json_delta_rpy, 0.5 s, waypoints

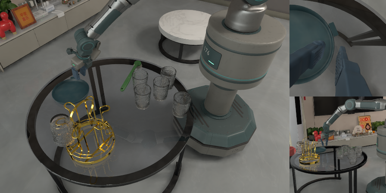R 770 -218 61, 18 -31 -93, -82 -58 4, 26. Camera 770 726 789, -25 -66 -71, -94 34 1

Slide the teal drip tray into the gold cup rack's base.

{"arm": {"position": {"x": 0.8, "y": -0.6, "z": -42.6}, "rotation": {"roll": -0.6, "pitch": -0.2, "yaw": -0.5}}}
